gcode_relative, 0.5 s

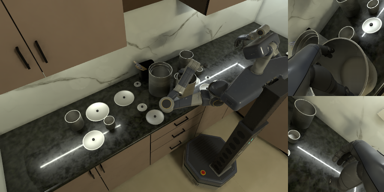R 401 -410 340, 0 0 -100, 100 0 0, 34, tips 15 23 124, 21 72 126, 4 71 126, -12 72 122, -28 74 109. L 383 167 289, -13 5 -99, -93 34 14, 96, tips 23 8 124, 23 -115 120, 6 -110 128, -10 -40 66, -21 -39 59. Base. Camera -315 959 1321, 55 -33 -77, -54 -84 -2

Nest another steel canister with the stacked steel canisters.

T1 G91 G1 X0.0 Y0.0 Z0.0 A0.0 B0.0 C0.0 S33.4
T2 G91 G1 X26.9 Y7.2 Z107.8 A0.2 B0.0 C0.9 S96.0
